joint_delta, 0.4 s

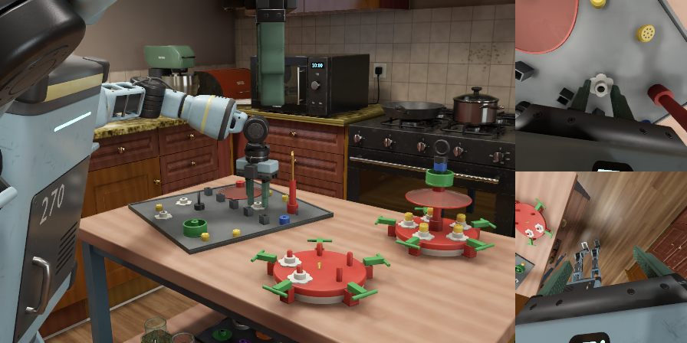R joints 140 45 -89 91 118 -115 52, 422 -265 425, 0 0 -100, 0 -100 0, 110. L joints 103 78 -107 83 92 -73 -117, 421 577 28, 0 0 -100, 85 -53 0, 36. Torso joints 489. Base. Camera 399 -795 473, 2 97 -25, 100 -2 -2

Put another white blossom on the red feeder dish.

L495498499497501505499481 B500500500
